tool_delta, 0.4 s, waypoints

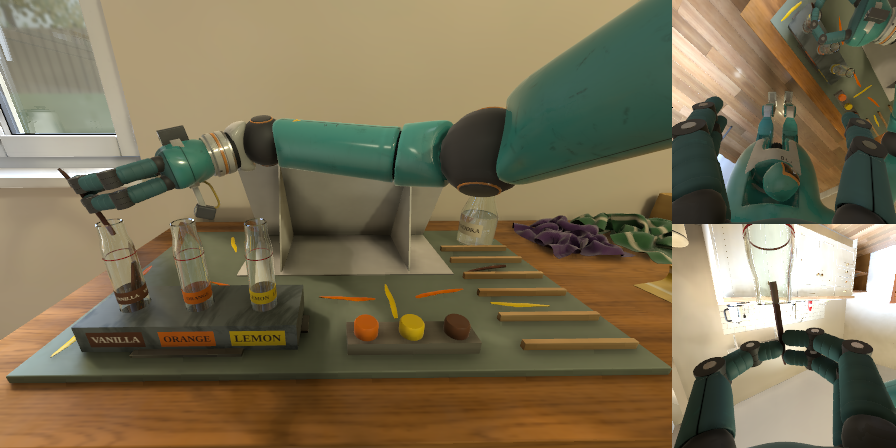R -295 77 298, -80 20 -57, 58 -1 -82, 0, tips 0 -10 129, 12 7 130, -12 7 130. L -222 -136 154, -1 100 0, 70 0 72, 126, tips 0 75 145, 12 -74 147, -12 -74 147. Base. Head -46 21. Camera 293, 0 36 93, 100 0 0

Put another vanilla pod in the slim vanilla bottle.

R513499501i500500500 L500500500 E501500
